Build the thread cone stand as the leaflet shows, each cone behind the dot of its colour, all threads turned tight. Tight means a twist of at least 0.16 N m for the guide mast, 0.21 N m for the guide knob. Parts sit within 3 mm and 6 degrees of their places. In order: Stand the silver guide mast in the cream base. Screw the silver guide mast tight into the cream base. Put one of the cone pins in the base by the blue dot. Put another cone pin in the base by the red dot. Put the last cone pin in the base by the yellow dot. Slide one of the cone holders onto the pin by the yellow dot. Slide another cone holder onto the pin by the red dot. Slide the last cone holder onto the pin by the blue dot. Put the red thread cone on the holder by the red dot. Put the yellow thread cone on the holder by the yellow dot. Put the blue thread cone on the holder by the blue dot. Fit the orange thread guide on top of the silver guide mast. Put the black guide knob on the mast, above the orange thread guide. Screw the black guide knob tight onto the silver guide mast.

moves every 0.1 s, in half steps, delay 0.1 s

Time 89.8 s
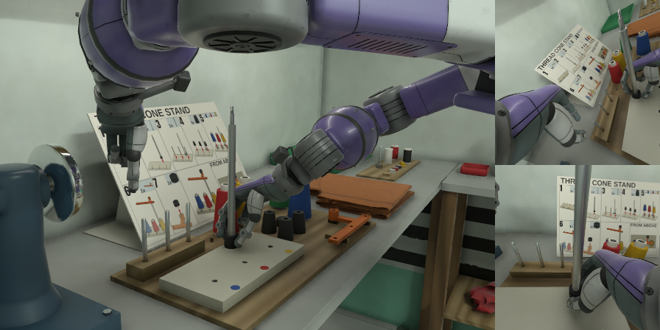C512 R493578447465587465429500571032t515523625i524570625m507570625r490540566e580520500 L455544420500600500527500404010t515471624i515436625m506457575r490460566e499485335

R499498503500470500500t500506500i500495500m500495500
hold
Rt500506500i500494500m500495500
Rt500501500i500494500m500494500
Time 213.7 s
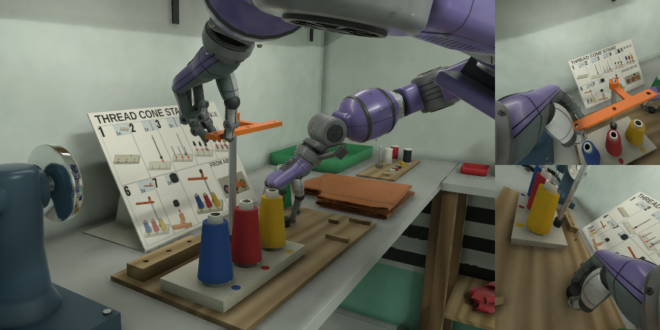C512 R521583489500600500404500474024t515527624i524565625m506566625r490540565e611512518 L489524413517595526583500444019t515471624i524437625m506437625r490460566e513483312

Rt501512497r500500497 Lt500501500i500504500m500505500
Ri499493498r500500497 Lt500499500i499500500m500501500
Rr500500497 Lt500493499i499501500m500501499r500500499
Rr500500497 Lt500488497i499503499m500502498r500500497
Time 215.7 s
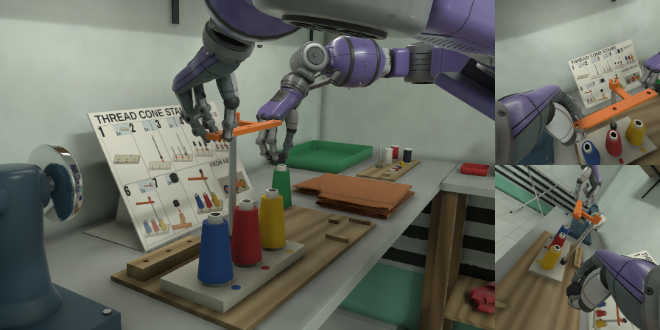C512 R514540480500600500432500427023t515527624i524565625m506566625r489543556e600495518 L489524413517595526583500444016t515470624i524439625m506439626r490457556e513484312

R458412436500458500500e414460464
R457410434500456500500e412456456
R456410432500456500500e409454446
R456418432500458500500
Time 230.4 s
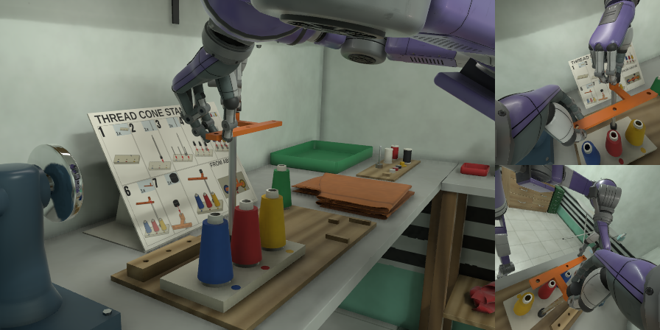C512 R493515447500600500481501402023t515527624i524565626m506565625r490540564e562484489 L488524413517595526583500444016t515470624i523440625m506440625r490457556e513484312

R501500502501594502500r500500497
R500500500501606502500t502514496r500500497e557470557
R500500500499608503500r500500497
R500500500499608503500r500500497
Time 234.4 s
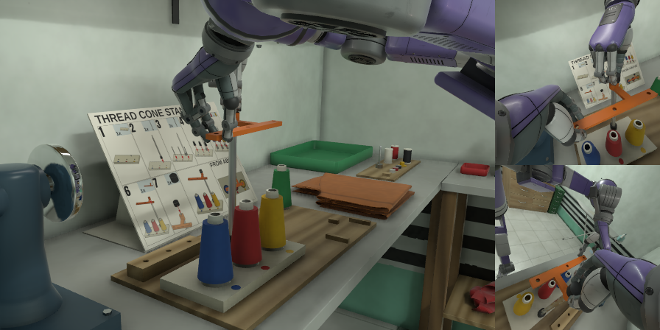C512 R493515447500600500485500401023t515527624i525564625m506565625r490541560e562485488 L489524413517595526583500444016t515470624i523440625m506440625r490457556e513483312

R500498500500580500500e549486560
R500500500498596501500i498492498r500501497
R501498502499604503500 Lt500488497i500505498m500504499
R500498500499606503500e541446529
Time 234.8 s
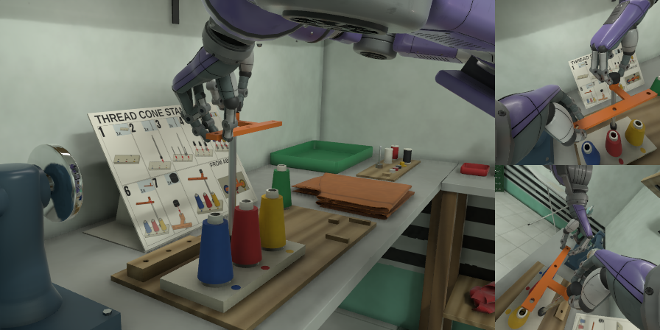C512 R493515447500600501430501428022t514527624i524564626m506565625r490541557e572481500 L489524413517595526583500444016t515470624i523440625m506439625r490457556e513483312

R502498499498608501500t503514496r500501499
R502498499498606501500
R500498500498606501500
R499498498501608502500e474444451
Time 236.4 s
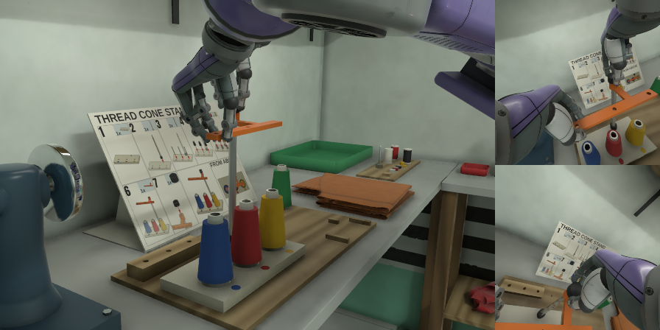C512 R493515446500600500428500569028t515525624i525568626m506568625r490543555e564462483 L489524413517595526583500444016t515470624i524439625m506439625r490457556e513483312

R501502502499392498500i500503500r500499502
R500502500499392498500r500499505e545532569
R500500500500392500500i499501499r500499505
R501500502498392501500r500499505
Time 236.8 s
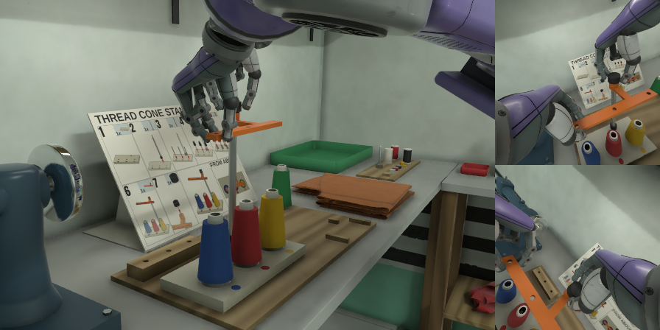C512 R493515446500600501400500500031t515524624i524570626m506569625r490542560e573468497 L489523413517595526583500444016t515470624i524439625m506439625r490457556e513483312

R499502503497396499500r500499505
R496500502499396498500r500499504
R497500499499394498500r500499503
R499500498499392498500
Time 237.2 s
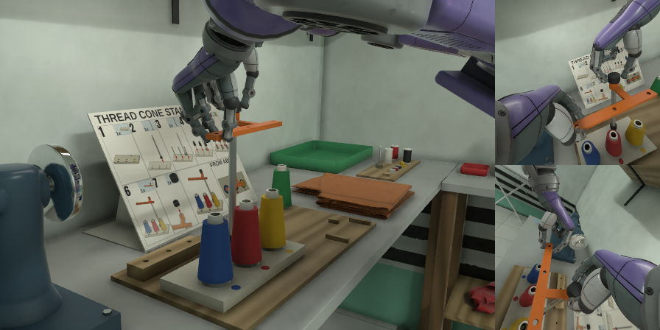C512 R493515447501600501425501434031t515524624i524570625m506569625r490541565e572480500 L489524413517595526583500444016t515470624i524439625m506439625r490457556e513483312

R500500500500390500500
R500500500500400500500t500505500i500496500m500495500r500500501 Lt502488497m500505499
R499500498500422500500
R499500498500446500500t500505500i500496500m500495500e464492449
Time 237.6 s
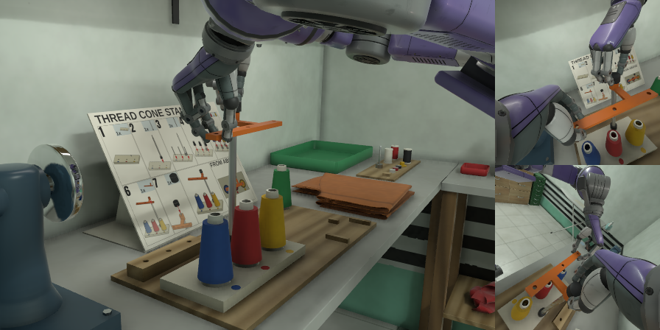C512 R493515447500600500483500401026t515526625i524567625m506566626r490540566e562485489 L488524413517595526583500444016t515470624i524439625m506439626r490457556e513483312

R500500500500470500500t500499500i500496500m500499500
R500500500503494501500i500496500
R500500500503520501500i500498500
R499500503503548501500t500509498m500496498r500500499
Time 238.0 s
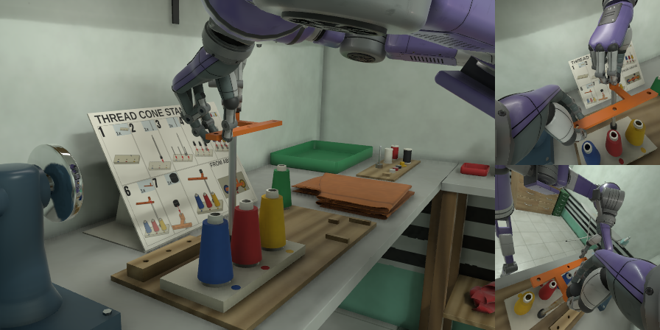C512 R493515446500600500491500400026t515524625i524564625m506565626r490540566e560484487 L489524413517595526583500444016t515470624i524439625m506439626r490457556e513483312

R500502504500578500500t501514497i499498499m500494498r500500497e553494568
R501502502501600502500t501512498m500495499
R501500502501608502500t501511497i499495498m500495498r500500497
R500500500499608503500t501512497i499494498m500493497r500500497
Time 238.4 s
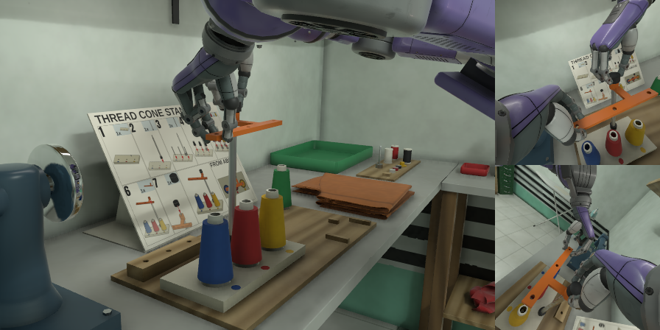C512 R493515447500600502434501425023t515527624i524565625m506565626r490540563e571481499 L489524413517595526583500444016t515470624i524439625m506439626r490457556e513484312

R500500500499604503500t502513496i499493498r500500497e535440516
R502500499499606503500t502515496m500492497r500500497
R502500499498608501500r500500497
R500498500498610501500
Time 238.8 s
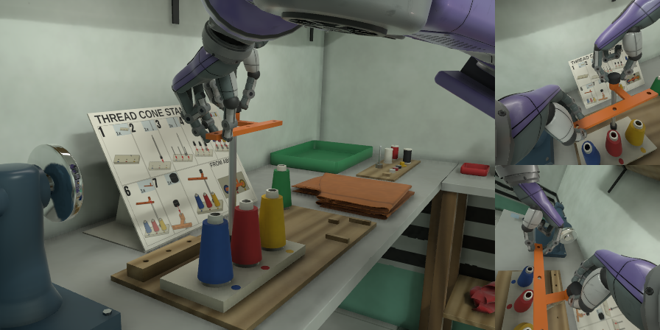C512 R493515447500600501401500489022t515528624i524565625m506565625r490541559e575469499 L489524413517595526583500444016t515470624i524439625m506439626r490457556e513483312

R499498498500608500500r500501498e464452440
R499498498501610502500
R501498497501610502500e451468417
R501498497501602502500t503514496r500501499 Lt501489497m500506497
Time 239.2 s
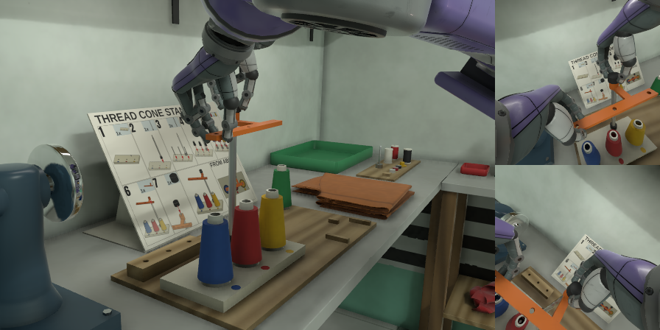C512 R493515447500600500420500560022t515528624i524565625m506565625r490541557e567461486 L489524413517595526583500444016t515470624i524439625m506439626r490457556e513483312

R501498497500582500500
R501498497500556500500t502509498i499495499m500495498
R502498499499532498500t500502500i500499500m500499500r500499500e479516475
R501498497501510497500t500499500i500501500m500501500r500499501
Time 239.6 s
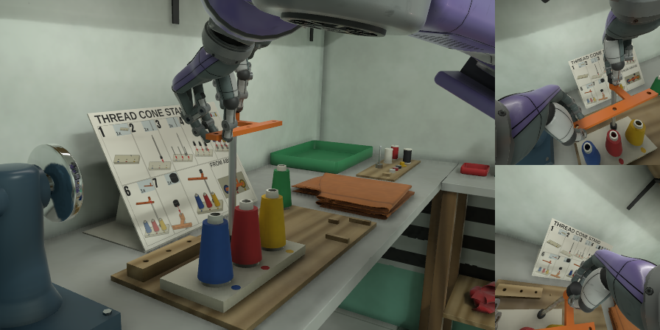C512 R493515447499600500453499588023t515527624i524565625m506565625r490542556e560462476 L489524413517595526583500444016t515470624i524439625m507439625r490457556e513483312

R499500498501482497500t500499500i500501500m500501500
R500500500500456500500t500498500i500502500m500502500
R501500502500426500500t500497500i500502500e533518568
R501500502499404498500m500502500
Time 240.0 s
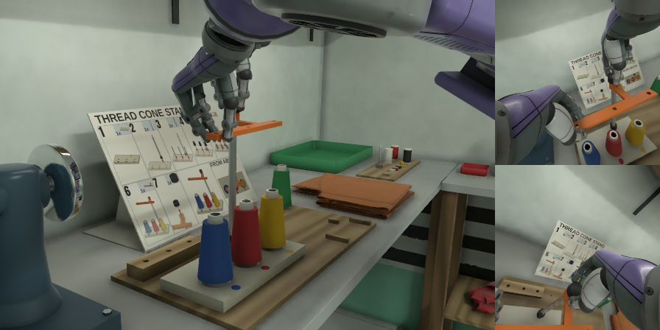C512 R493515446500600501430499571028t515525624i524568625m506568626r490541557e563464483 L489524413517595526583500444016t515470624i524439625m507439625r490457556e513483312

R501502502499394498500t500499500
R501502502499392498500i500501500r500499504
R500500500499392498500r500499506e542536559
R500500500499394498500i499501500r500499506
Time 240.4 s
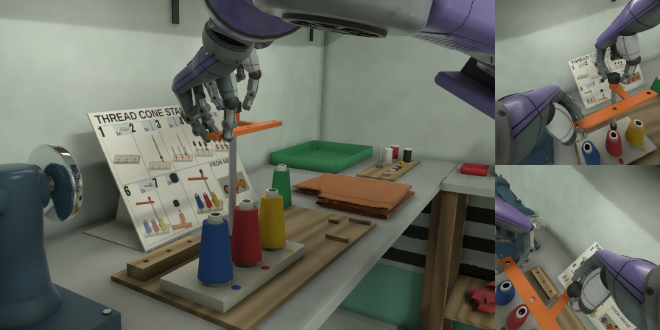C512 R493515446501600501400501505031t515524624i524569625m506569626r490540561e572471498 L489524413517595526583500444016t515470624i524439625m507439625r490457556e513484312

R498500501497394499500r500500504
R498500501497396499500r500500503
R498500501499396498500
R498500501500392500500
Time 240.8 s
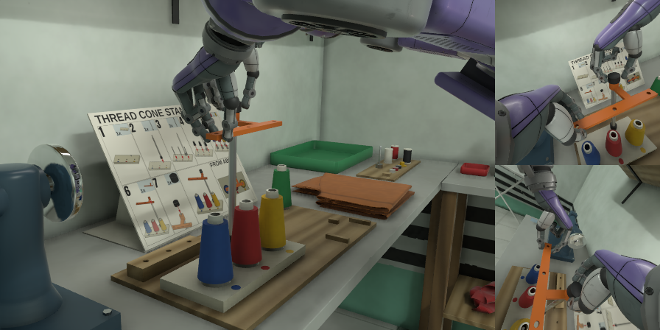C512 R493515447501600501423501437031t515524624i523570625m506569626r490540566e572481500 L489524413517595526583500444016t515470624i524439625m507439625r490457556e513484312

R498502501500390500500e453524454
R499502498500396500500t500504500i500496500m500495500
R499500498500416500500t500505500i500495500m500494500
R501500497500442500500t500505500i500495500m500494499
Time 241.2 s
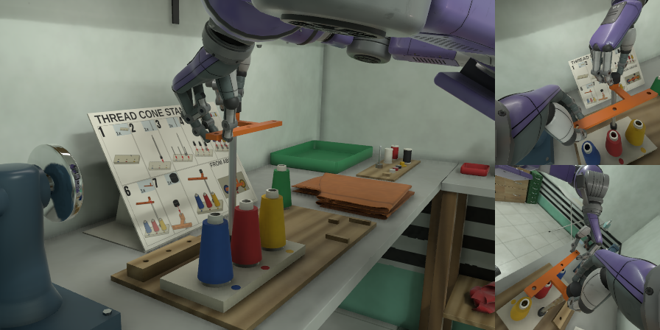C512 R493515447500600500481500402026t515525625i523567626m506566626r490540566e562485490 L489524413517595526583500444016t515470624i524439625m507439625r490457556e513484312

R500500500500470500500t500500499i500494500m500499499
Rt500505499i500497499m500497499
Rt501512497i499496498m500495498r500500498
R501500502502500499500r500500497
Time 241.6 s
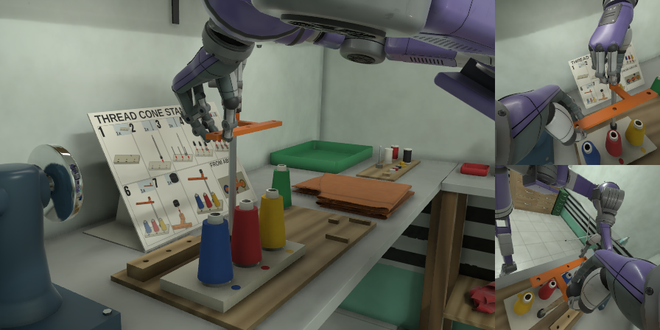C512 R493515446500600500494500400024t515526624i524565625m506564625r490540565e560485486 L489524413517595526583500444016t515470624i524439625m507439625r490457556e513484312

Rr500500497
Rt500511498r500500497
R500500500500504500500i500495499r500500497
R500498500500520500500r500500497e518494523
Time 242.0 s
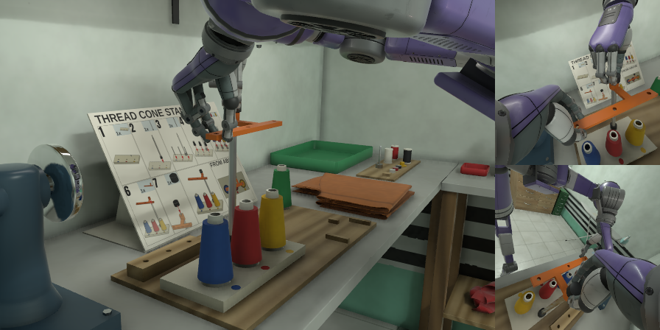C512 R493515447500600500494500400023t515527624i524565625m507564625r490540561e560484486 L489524413517595526583500444016t515470624i524439625m507439625r490457556e513484312

R500498500500542500500
R501500502501572502500r500501497
R501500502501594502500
R501500502499602503500t502512497m499494498r500501498
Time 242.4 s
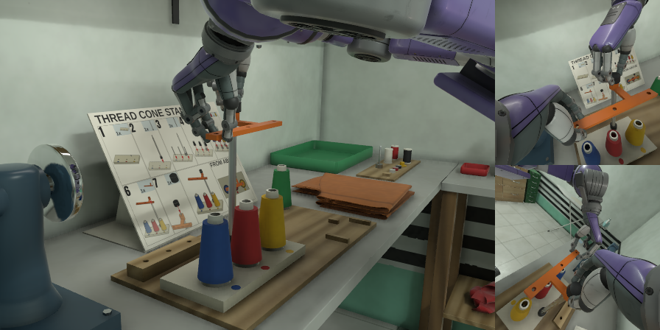C512 R493515447500600501451501413023t514527625i524565625m507565625r490541558e568483496 L489524413517595526583500444016t515470624i524439625m507439625r490457556e513484312

R500500500498606501500t502513496i499494498m499493497r500501498e550450538
R500500500498604501500t502514496i499493498m500492497
R502500499501602502500r499501499
R502500499501602502500r499501500
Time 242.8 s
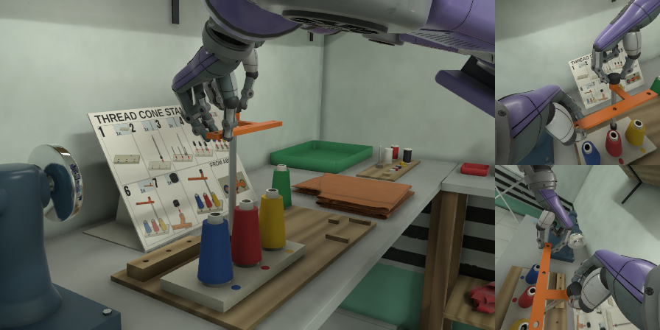C512 R493515447500600501406501467022t515527624i524565625m507565625r490542556e575472501 L489524413517595526583500444016t515470624i524439625m507439625r490457556e513483312

R502498499498606501500i498493498
R500498500498608501500e469450446
R499498498501606502500
R501498497501606502500 Lt501488497i499504499
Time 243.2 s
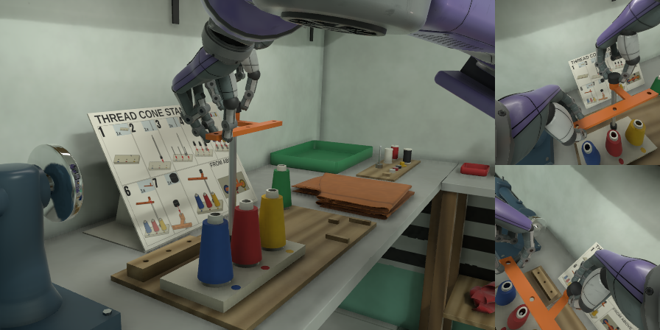C512 R493515447500600500408500538023t514527624i524565625m507565625r489543556e570463491 L489524413517595525583500444016t515470624i524439625m507439625r490457556e513483312

R501498497500606500500e450478415
R501498497500586500500
R501498497502560499500t502510498i499495499m499494498
R502498499502534499500t501504499i500498499m500498499e478516473
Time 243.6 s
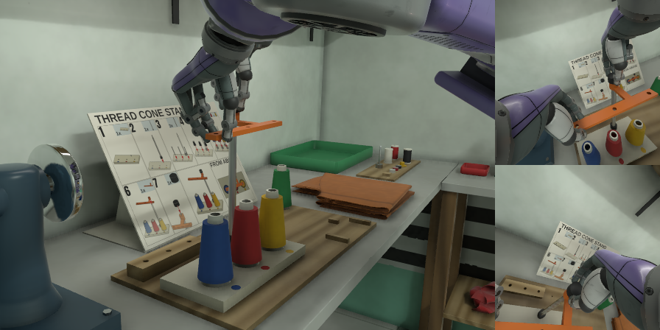C512 R493515447499600500446499584023t514527624i524565625m507565625r489543556e562460478 L489524413517595526583500444016t515470624i524439625m507439625r490457556e513483312

Rt500499500i500501500m500501500
R502498499499488498500t500499500i500501500
R502498499499462498500t500498500i500502500m500502500
R500500500499430498500t500498500i500502500m500502500e528520562
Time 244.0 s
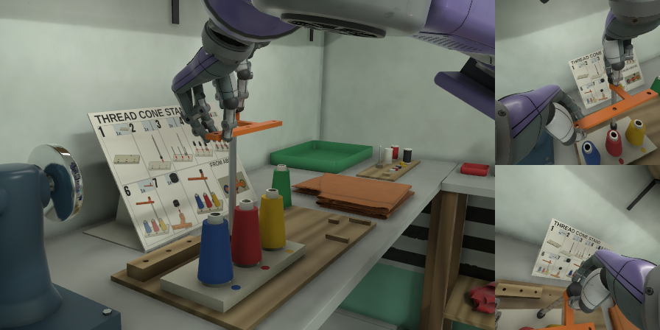C512 R493515446500600500442500581027t514525624i524568625m507567626r489543556e562462479 L489524413517595526583500444016t515470624i524439625m507439625r490457556e513483312

R500500500499406498500t500498500i500502500m500502500
R501502502500396500500
R501502502500392500500m500502500r500500501
R500502500499392498500m500501500r500499505e543538561
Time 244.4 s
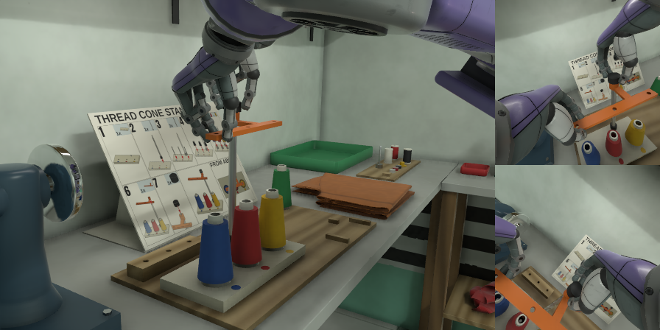C512 R493515446500600501403500524031t514524624i524569625m507569626r489543556e570469495 L489524413517595526583500444016t515470624i524439625m507439625r490457556e513483312

R498500501499392498500t501500500r501497506
R498500501499394498500r501498507
R499500503497396499500
R498502501497396499500r500500503
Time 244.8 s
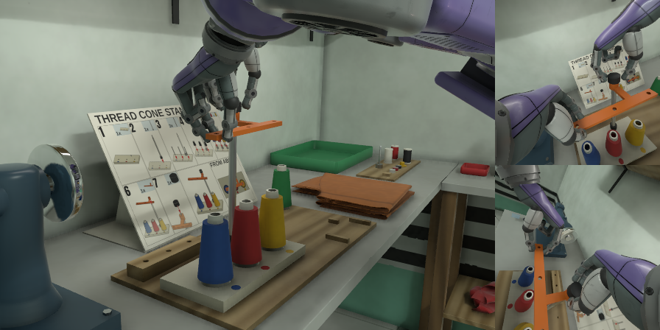C512 R493515447501600501412501452031t515524624i524569625m507570626r490540564e574478501 L489524413517595526583500444016t515470624i524439625m507439625r490457556e513483312

R498500501500394500500
R499502498500390500500r500500501e450522453
R499500498500392500500t500502500i500497500m500497499
R499500498500410500500t500505500i500495500m500494499
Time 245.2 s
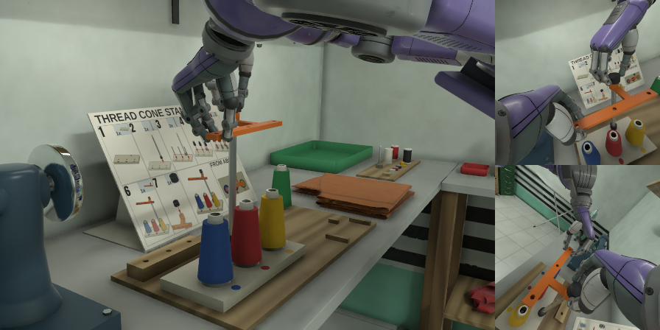C512 R493515447500600500467500406030t515524624i524569625m507569626r490540566e565484493 L489523413517595526583500444016t515470624i524439625m507439625r490457556e513483312

R499500498500434500500i500495500
R500500500502462499500t500499500i500494500m500495500
Rt499502500i500499500m499500500
R501500502503512501500t500508498i499498499m500499499
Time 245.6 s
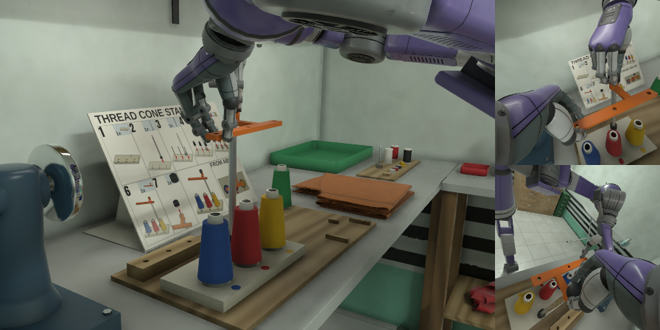C512 R493515446500600500499500400026t516524625i524564626m506564625r490540566e559484484 L489524413517595526583500444016t515470624i524439625m507439625r490457556e513483312

R499500503501536502500t500515496i499496498m500497498r500500497e526496541
R499500503501566502500t501517496i499493498m500494498
R500500500500592500500t501515496r500500497
R500500500500604500500m499493498r500500497
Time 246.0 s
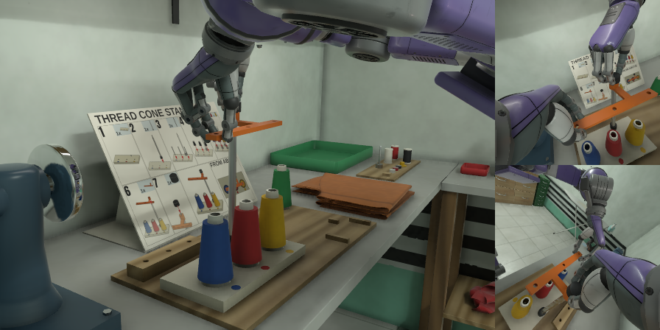C512 R493515447500600501467501406023t515527624i524565625m507565625r490540563e564484491 L489524413517595526583500444016t515470624i524439625m507439625r490457556e513484312

R500500500499610503500t502514497
R500500500499608503500r500500497e540442527
R502500499498604501500
R500500500498604501500i498493498r500501497
